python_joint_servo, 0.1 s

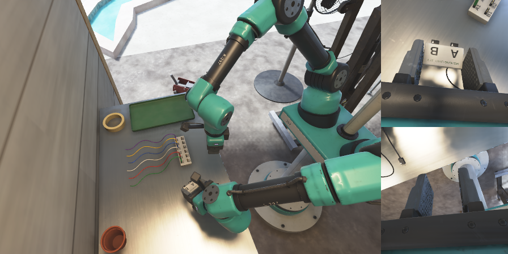R joints -11 41 90 156 -56 44, 622 -74 123, -1 0 -100, -33 -95 0, 37. L joints -7 51 80 54 34 68, 741 32 69, 34 -74 -57, -93 -34 -11, 54. Camera 823 278 774, -19 -57 -80, -94 34 -2
right.servo_j([-0.186, 0.712, 1.566, 2.730, -0.980, 0.771])
right.gripper.move(0.037)
left.servo_j([-0.126, 0.894, 1.400, 0.944, 0.597, 1.183])
left.gripper.move(0.054)

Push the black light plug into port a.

right.servo_j([-0.219, 0.760, 1.521, 2.735, -0.988, 0.800])
left.servo_j([-0.097, 0.784, 1.538, 1.064, 0.497, 0.976])
left.gripper.move(0.044)
